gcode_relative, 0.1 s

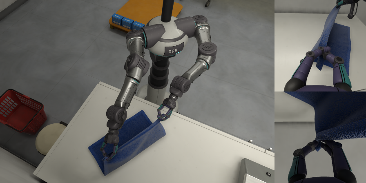R 527 -471 126, 70 -45 -55, 54 84 0, 0, tips 0 -9 95, 8 3 96, -8 1 96. L 443 -212 126, 50 -70 -51, -81 -58 0, 0, tips 0 4 95, 8 14 90, -8 -5 98. Camera 735 -425 884, -51 18 -84, 33 94 0

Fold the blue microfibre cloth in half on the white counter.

T1 G91 G1 X-10.0 Y-4.9 Z-9.5 A1.3 B2.2 C-2.8 S0.0
T2 G91 G1 X-10.7 Y-5.5 Z-9.5 A0.5 B1.0 C-0.7 S0.0
